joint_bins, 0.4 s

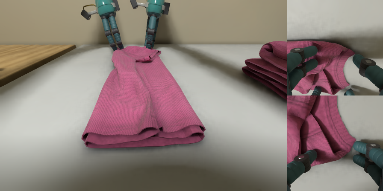R joints 113 13 -47 15 71 -92 28, 666 -20 27, -7 15 -99, 99 -7 -8, 56, tips 0 -37 146, 12 36 147, -12 36 147. L joints 105 34 -61 41 -87 90 33, 658 92 26, -10 -26 -96, 99 6 -12, 54, tips 0 36 145, 12 -35 146, -12 -35 147. Torso joints 382. Base. Head 0 34. Camera 183 0 124, 83 0 -56, 0 -100 0

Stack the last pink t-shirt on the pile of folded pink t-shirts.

132 120 128 107 128 135 117 114 128 128 128 128 128 128 128 128 128 127 124 127 123 127 125 125 108 128 128 128 128 128 128 128 128 128 128 128 128 128 128 128
